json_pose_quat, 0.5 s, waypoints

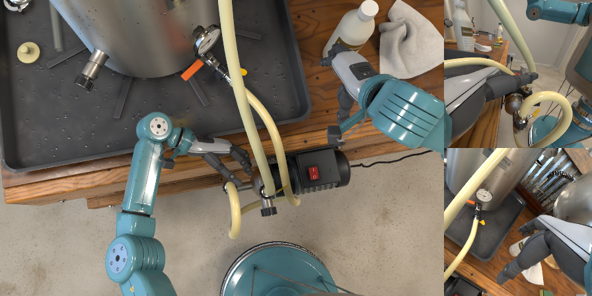R 561 -86 1115, 0 0 -100, 100 0 0, 96, tips 15 -12 123, 21 106 124, 4 106 125. L 462 123 858, -76 -24 -61, -26 96 -5, 19, tips 73 -60 105, 22 -96 126, 5 -93 126. Camera 373 157 1783, 18 -3 -98, -19 -98 0
{"right": {"position": [0.561, -0.086, 1.115], "rotation": [0.000, 0.707, 0.707, 0.000], "gripper": 0.096, "thumb": [0.015, -0.012, 0.123], "index": [0.021, 0.106, 0.124], "middle": [0.004, 0.106, 0.125]}, "left": {"position": [0.462, 0.123, 0.858], "rotation": [0.435, 0.106, -0.890, 0.082], "gripper": 0.019, "thumb": [0.073, -0.060, 0.105], "index": [0.022, -0.096, 0.126], "middle": [0.005, -0.093, 0.126]}}

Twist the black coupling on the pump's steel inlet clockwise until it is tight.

{"left": {"position": [0.461, 0.124, 0.858], "gripper": 0.096, "thumb": [0.015, 0.012, 0.123], "index": [0.024, -0.106, 0.124], "middle": [0.007, -0.107, 0.125]}}
